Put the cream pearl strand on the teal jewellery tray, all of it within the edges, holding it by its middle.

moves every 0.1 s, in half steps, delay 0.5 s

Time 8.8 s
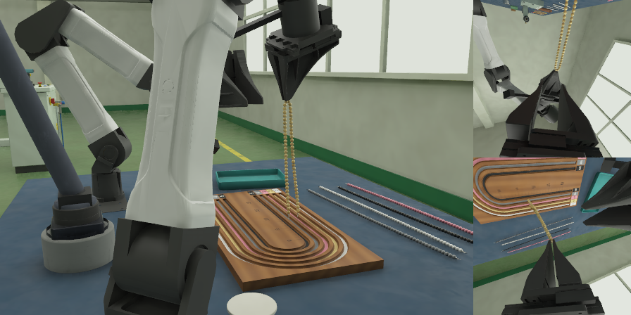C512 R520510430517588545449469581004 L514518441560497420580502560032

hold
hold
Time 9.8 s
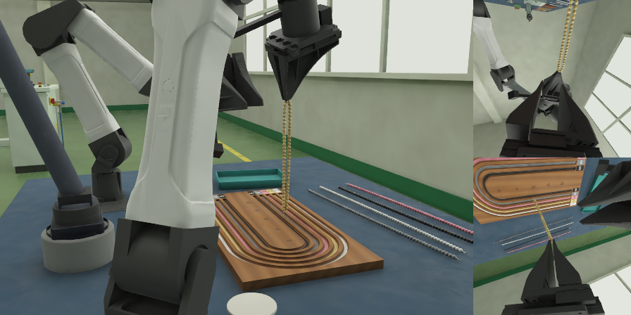C512 R520510430517588545449469581004 L515519440559495419581500559032

L539500460
L534498460500500496496
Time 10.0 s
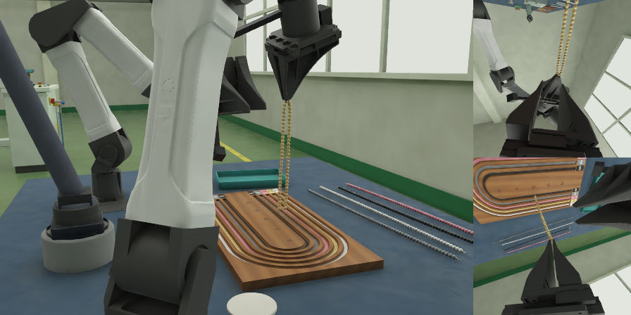C512 R520510430517588545449469581004 L517521439558495419581501559032

L526498467
L518496476499500497496
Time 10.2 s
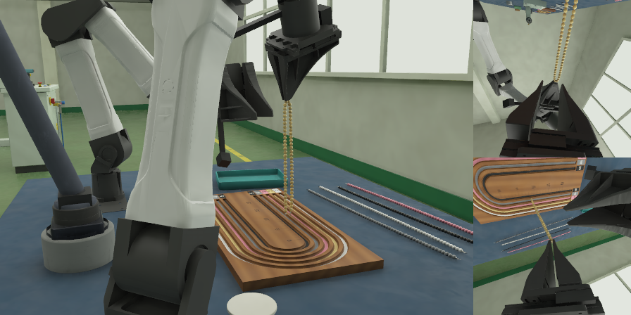C512 R520510430517588545449469581004 L520524436558496419581502558032

L511496488499500497496
L507494495499500497496
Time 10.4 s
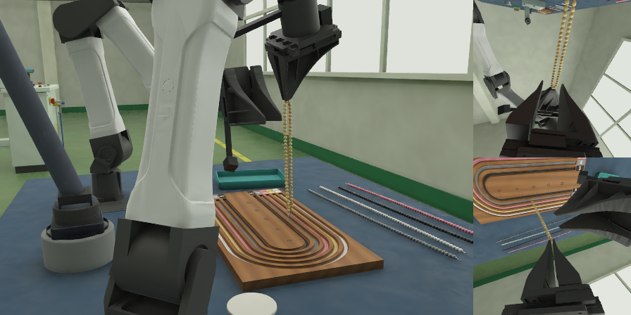C512 R520510430517588545449469581004 L524525433558496419581501558032

L504494498501500498496
L502496497501500498496
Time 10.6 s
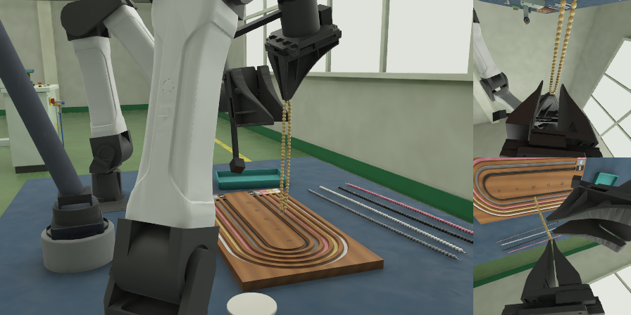C512 R520510430517588545449469581004 L526525430558495419581501558028

L504498498500500500496
L503496499500500500496
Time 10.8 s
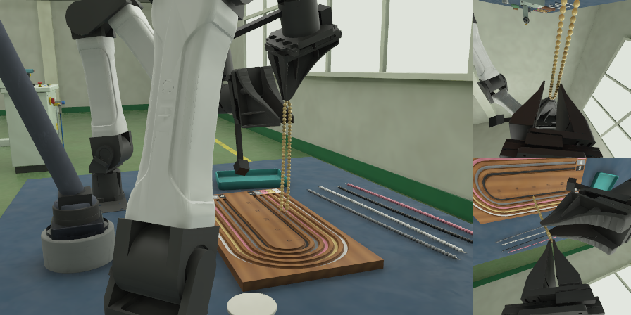C512 R520510430517588545449469581004 L527525428558496419581501558024

L503496499500500500496
L500498496500500500496
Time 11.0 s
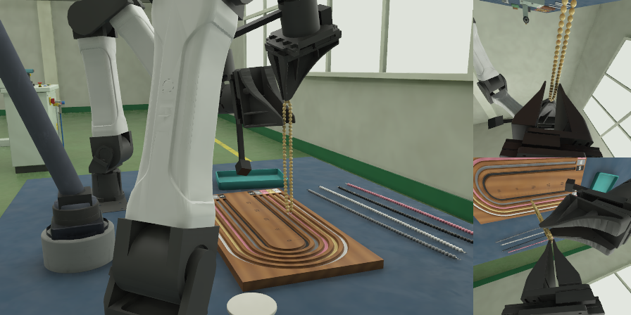C512 R520510430517588545449469581004 L528525428558495419581501558020

L500498496499500497497
L501498498499500497497
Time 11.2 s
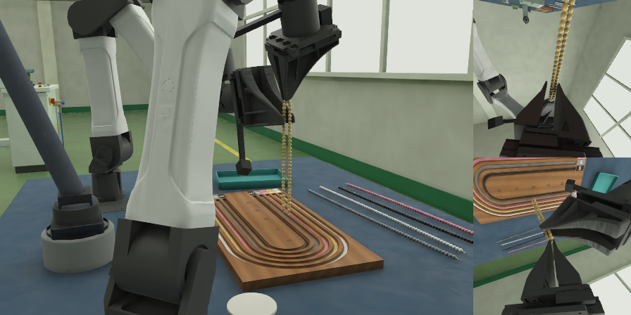C512 R520510430517588545449469581004 L528525428558495419581500558016

hold
L499500497500500500497
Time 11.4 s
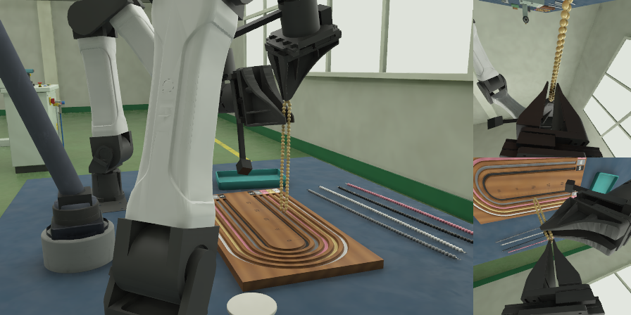C512 R520510430517588545449469581004 L528525428558496419581500558012

hold
hold
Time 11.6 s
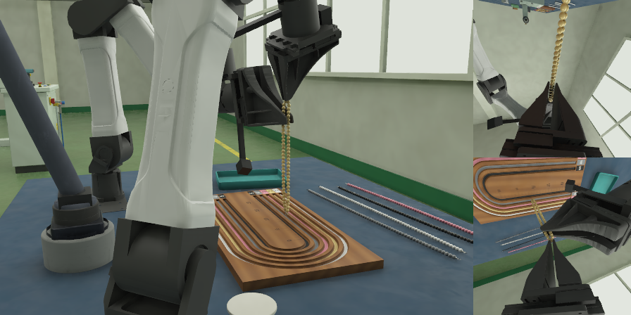C512 R520510430517588545449469581004 L528525428558495419581500558009

hold
L500500500
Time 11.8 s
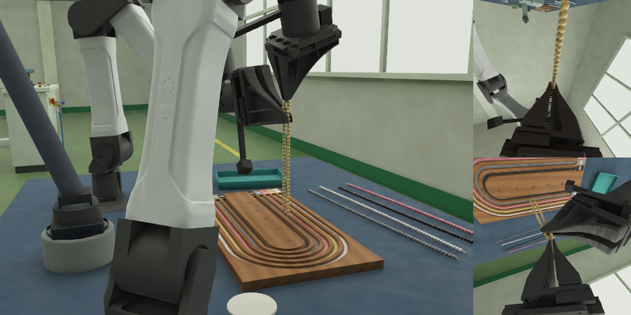C512 R520510430517588545449469581004 L528524428558495419581500558006

L500500500500500500508
hold
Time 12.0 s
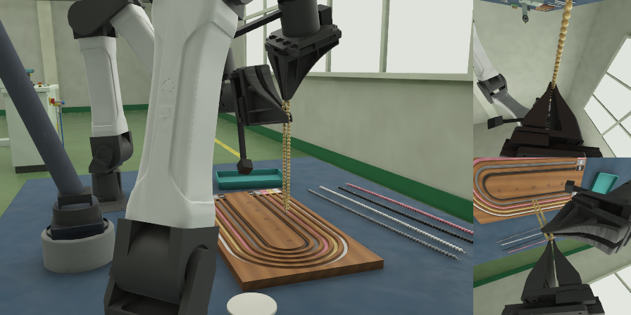C512 R520510430517588545449469581004 L528524428558495419581500558005

hold
R498498503500500500510
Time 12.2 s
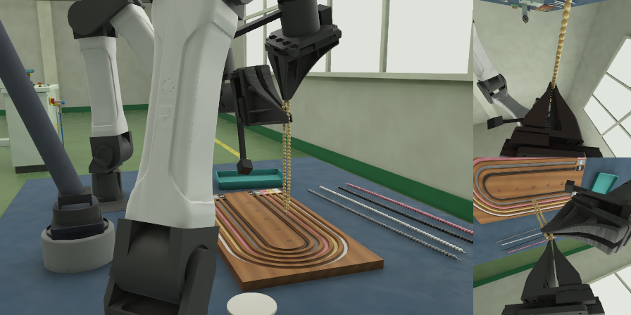C512 R520510430517588545449469581004 L528524428558495419581500558005

R498498503500500500508
R499500502
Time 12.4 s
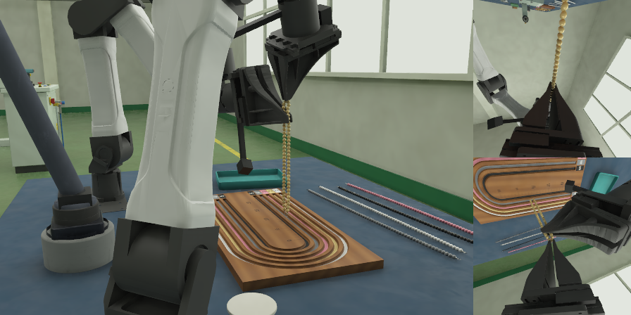C512 R520510430517588545449469581004 L528524428558495419581500558005

hold
R497500501500498500518
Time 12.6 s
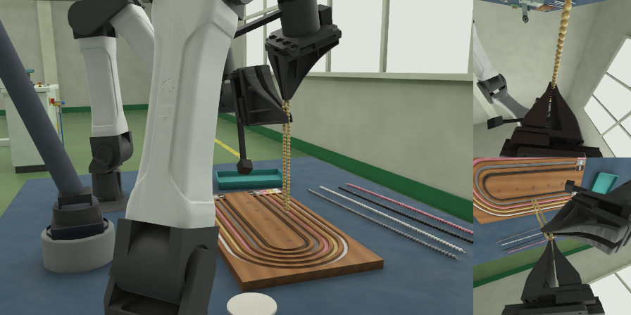C512 R520510430517588545449469581004 L528524428558495419581500558005

R496496495 L499500506502496504500
R491492488 L496500516504492509500
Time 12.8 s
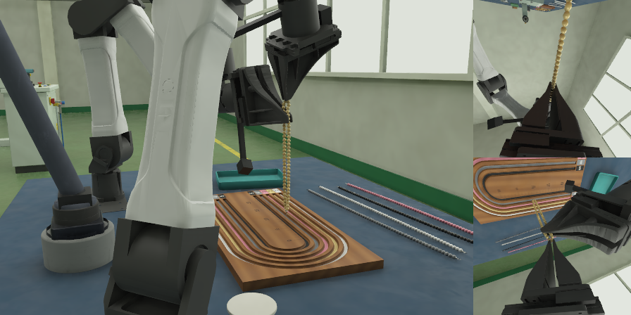C512 R520510430518588545449469581014 L528524428558495419581500558005

R484482472 L491498532508484514500
R478478453500500500500 L487494550511476520500
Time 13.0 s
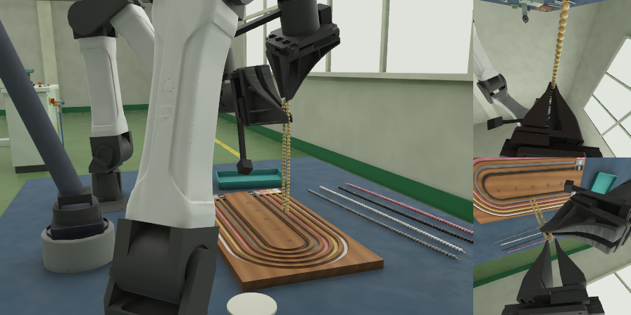C512 R520510430518588545449469580012 L528524428558495419581500558005

R472484436 L484492572516468525500
R470496428 L477494588519462531500
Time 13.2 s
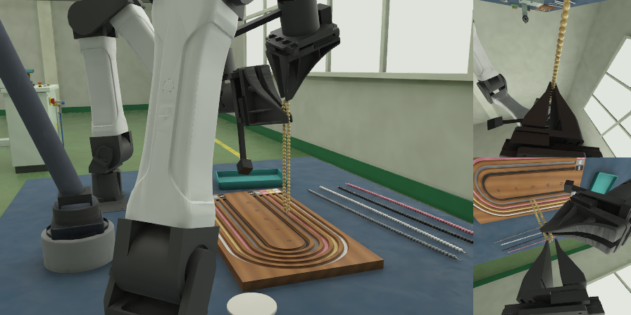C512 R520510430518588545449469580029 L528524428558495419581500559005

R468508422 L472492609522456538500
R470514423 L465492623523452541500
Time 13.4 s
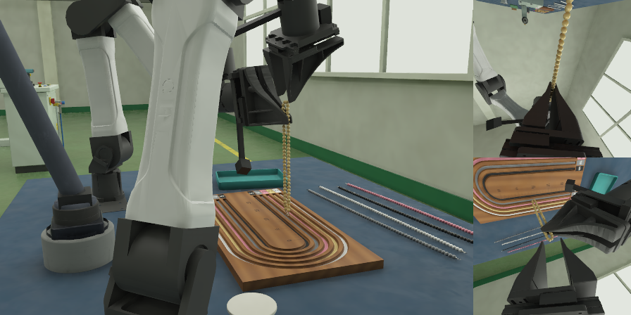C512 R520509429518588545449469580030 L528525429560498420580502560005

R473518430 L459490633524450543500
R477518439 L455490640525448544500
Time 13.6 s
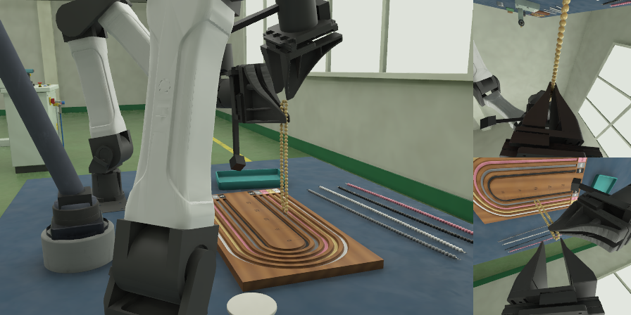C512 R518507425518588545449469580030 L527525434566505425575504566005

R484514456 L451486642527448545500
R488508472 L448484643527448545500
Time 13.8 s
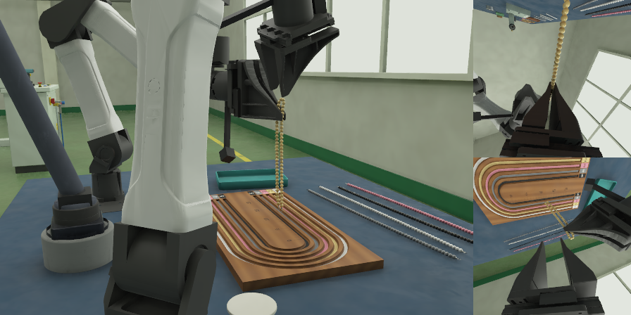C512 R515507419518588545449469580030 L525525442573516434566507575005

L448482639525450544500
R499500495 L452484629524450543500
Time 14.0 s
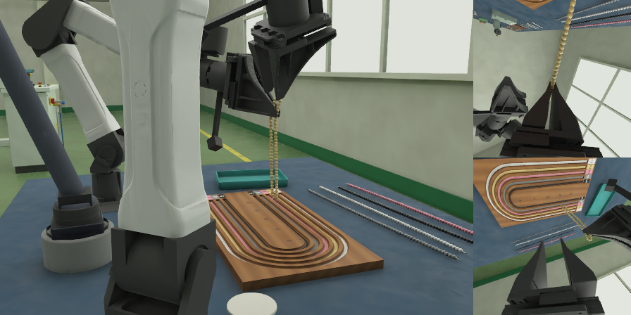C512 R512509411517588544449469581030 L521525455580534450550509586005

L460486615523454541500
L466488600522460538500
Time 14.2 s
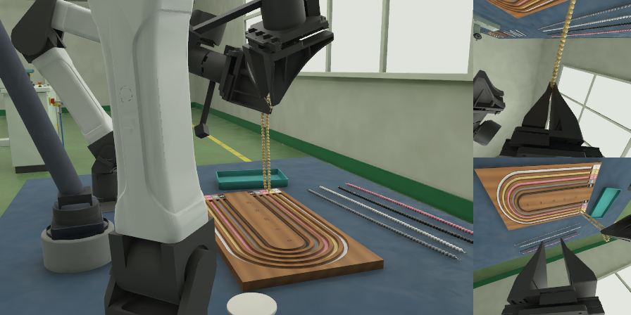C512 R511510407518588544449469581030 L518525464581545462539509592005

L475492585519466531500
L479494569516472525500
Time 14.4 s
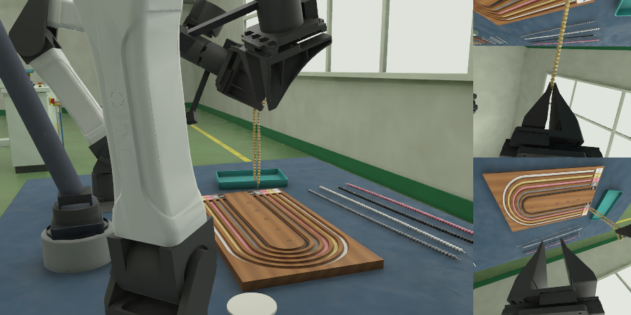C512 R510511405517588544449469581030 L512523479577561483519504598005

L484496548512480519500
L491494532509486512500
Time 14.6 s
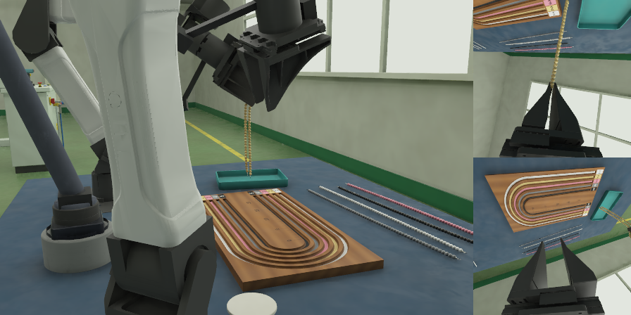C512 R510511405518588544449469581030 L509522487572569494508501600005

L497494517
hold
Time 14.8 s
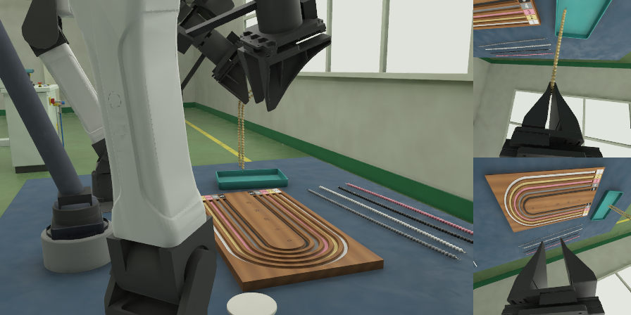C512 R510511405518588544449469581030 L506522495563577507496494600005

hold
hold
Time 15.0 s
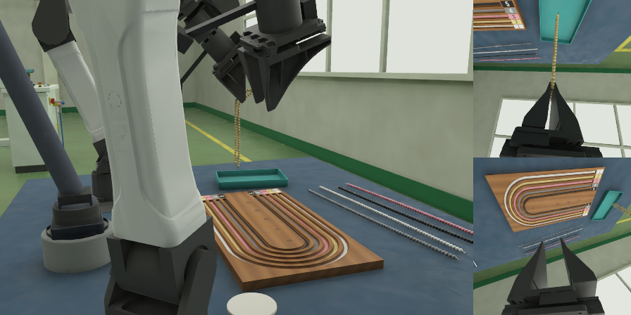C512 R510511405518588544449469581030 L505522501557581515489490599005

hold
hold
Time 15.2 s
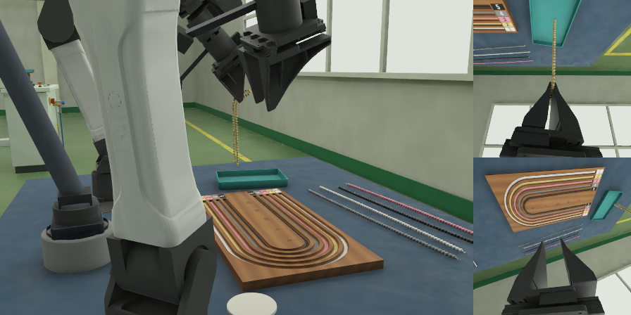C512 R510511405518588544449469581030 L504521503553583519486487598005

hold
hold
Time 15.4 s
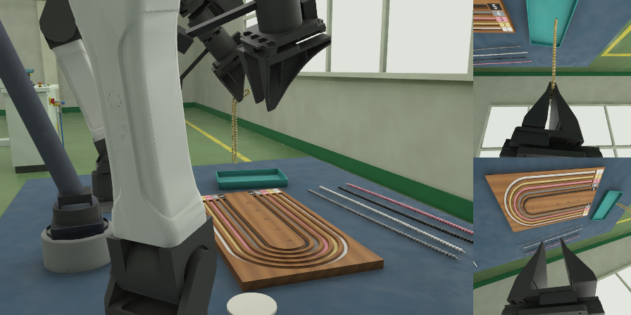C512 R510511405518588544449469581030 L504521503553583519486486598005

hold
L502504504499498502500
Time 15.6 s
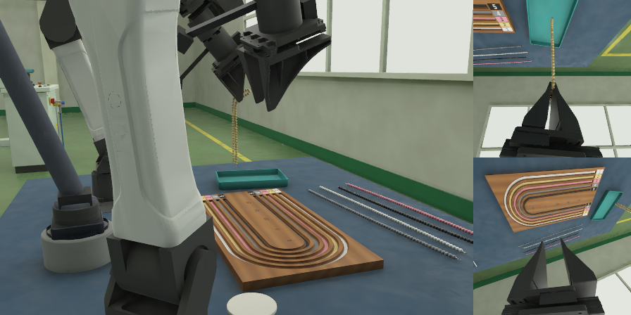C512 R510511405518588544449469581030 L504521503553583519486486598005

L502512504498498503500
L502528501498498508500
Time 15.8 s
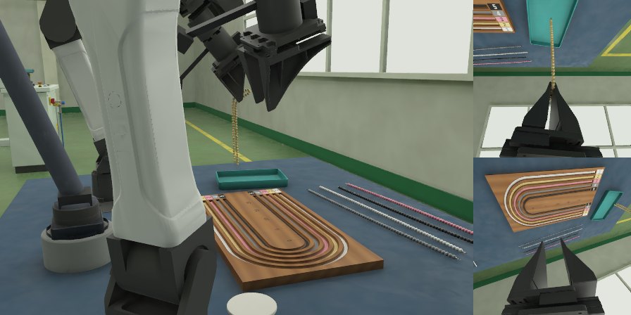C512 R510511405518588544449469581030 L504521503553583519486486598005

L504544498496498511500
L504566498493498517500
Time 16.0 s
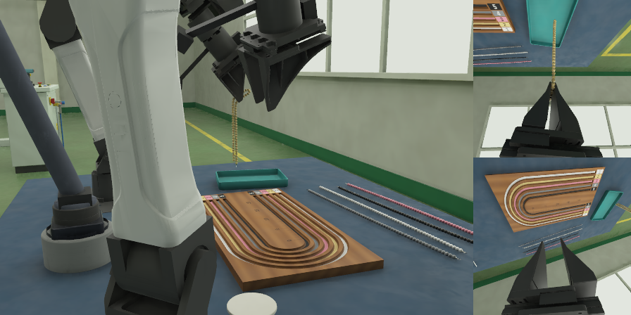C512 R510511405518588544449469581030 L504521503553583519486486598005

L506582497493498521500
L508590498492500523500
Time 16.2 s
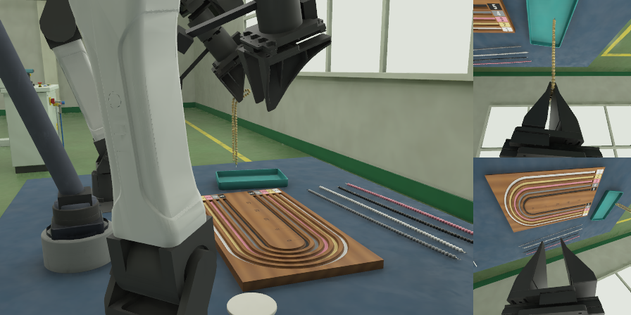C512 R510511405518588544449469581030 L504522503552583519485487598005

L513592498491500525500
L517590498491500525500
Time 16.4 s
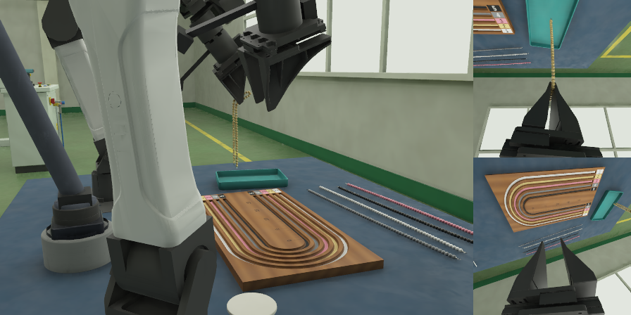C512 R510511405518588544449469581030 L504524503550584519485487598005

L520590498491500525500
L517590498490500526500
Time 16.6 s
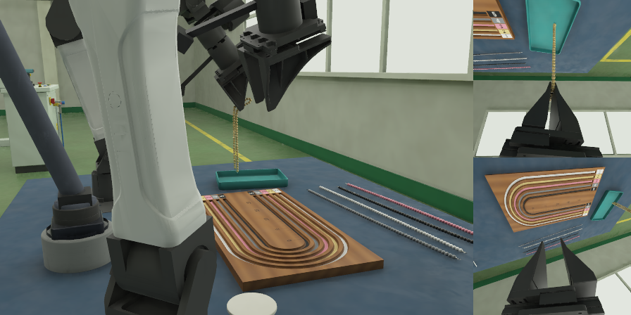C512 R510511405518588544449469581030 L504530503546587517485488598005

L515590502490500526500
L515580502491500520500
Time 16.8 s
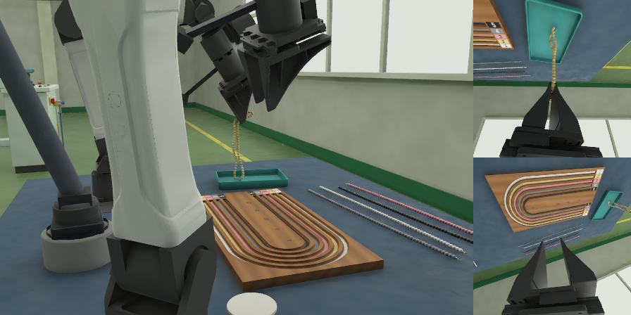C512 R510511405518588544449469581030 L505537503539591515486490599005

L522566499494500515500
L522544499495500509500
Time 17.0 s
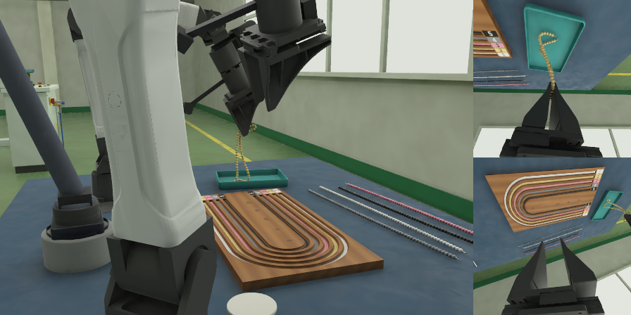C512 R510511405518588544449469581030 L507544503533594512487492599005

L521530500496500507500
hold
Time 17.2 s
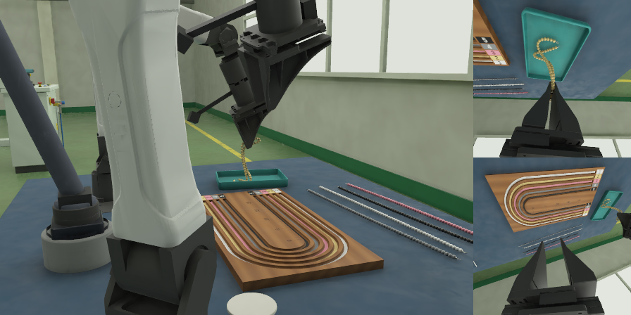C512 R510511405518588544449469581030 L508551503525596509487494599005

hold
L507504500
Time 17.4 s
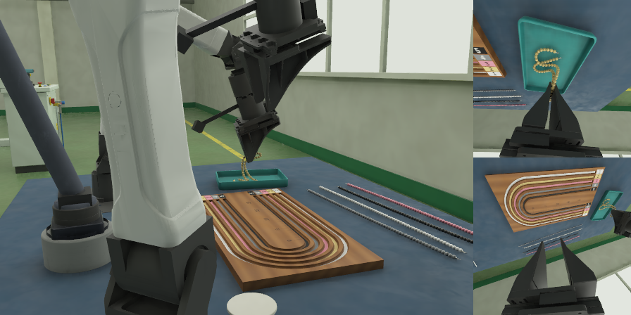C512 R510511405518588544449469581030 L508558503518598507488495599005

hold
L506502497499500497517
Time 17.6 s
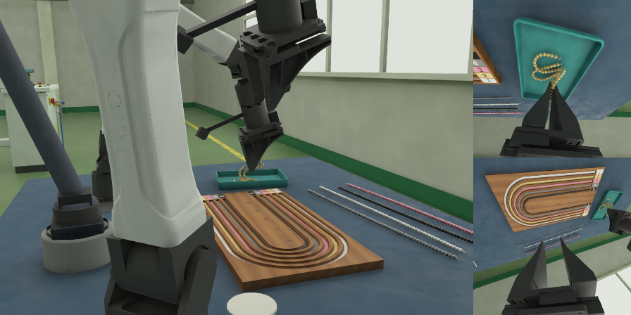C512 R510511405518588544449469581030 L509562503514599505488496599005

hold
hold
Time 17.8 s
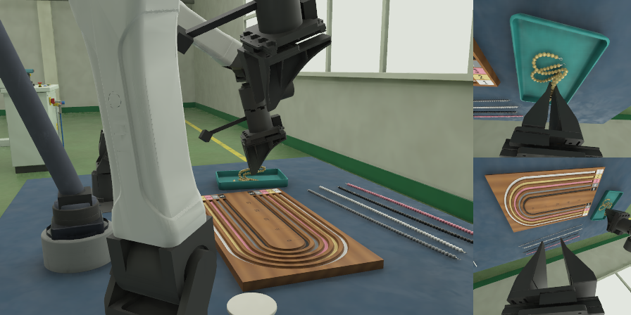C512 R510511405518588544449469581030 L510563503513599505488497599005

hold
L503502499500500500508
